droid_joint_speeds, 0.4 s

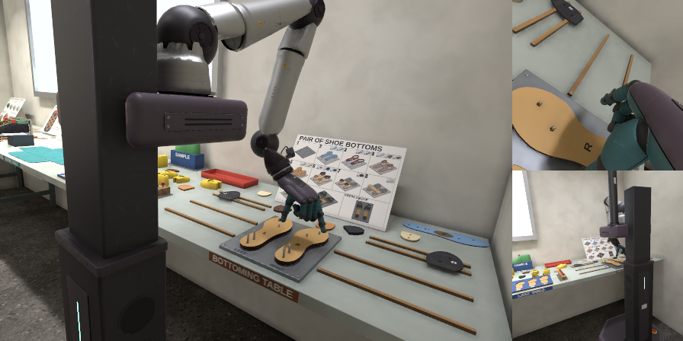R joints 11 68 3 126 58 -48 22, 335 -147 77, 6 -3 -100, 10 -99 4, 71, tips 15 -12 123, 15 104 124, 6 44 75, -10 40 66, -22 39 60. Torso joints 853. Base. Camera -315 -473 378, 77 59 -23, 62 -78 7

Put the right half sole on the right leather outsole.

[0.14, -0.11, -0.15, -0.17, 0.02, 0.26, -0.29, 0.37, 0.000, 0.024, 0.005, 0.000, -0.018, 0.006, 0.000, 0.000, 0.000, 0.000, 0.001, -0.002, 0.000, 0.000, 0.000, 0.000, 0.000, 0.000, 0.000]
